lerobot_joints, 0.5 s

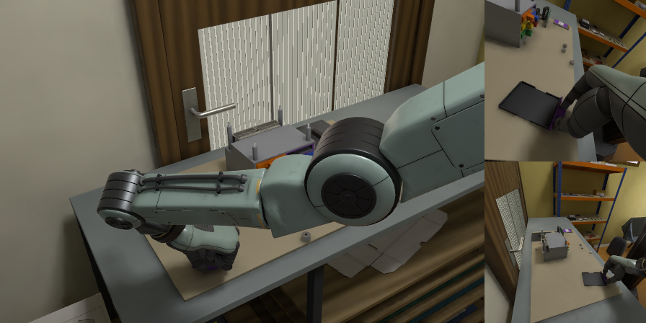R joints -53 46 32 -29 -104 150, 529 390 31, 21 -1 -98, -6 -100 0, 10, tips 19 36 149, 21 76 151, 8 54 76, -14 52 67. Torso joints 787. Base. Camera -113 491 654, 82 -22 -53, -29 -95 -6
{"j1.pos": -52.9, "j2.pos": 46.2, "j3.pos": 32.1, "j4.pos": -29.1, "j5.pos": -103.7, "j6.pos": 149.8, "grip.pos": 9, "thumb_x.pos": 19.2, "thumb_y.pos": 35.6, "thumb_z.pos": 148.9, "index_x.pos": 20.8, "index_y.pos": 75.6, "index_z.pos": 150.6, "middle_x.pos": 8.4, "middle_y.pos": 53.8, "middle_z.pos": 75.9, "ring_x.pos": -13.5, "ring_y.pos": 51.6, "ring_z.pos": 66.9, "t1.pos": 787.2, "forward.pos": 0.0, "left.pos": 0.0, "turn_left.pos": 0.0}

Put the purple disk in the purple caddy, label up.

{"j1.pos": -48.4, "j2.pos": 37.2, "j3.pos": 54.1, "j4.pos": -34.6, "j5.pos": -111.2, "j6.pos": 138.0, "grip.pos": 23, "thumb_x.pos": 19.6, "thumb_y.pos": 23.1, "thumb_z.pos": 148.8, "index_x.pos": 19.4, "index_y.pos": 88.4, "index_z.pos": 150.5, "middle_x.pos": 8.4, "middle_y.pos": 52.6, "middle_z.pos": 83.4, "ring_x.pos": -13.5, "ring_y.pos": 49.6, "ring_z.pos": 72.4, "t1.pos": 787.2, "forward.pos": 0.3, "left.pos": 0.0, "turn_left.pos": 0.0}
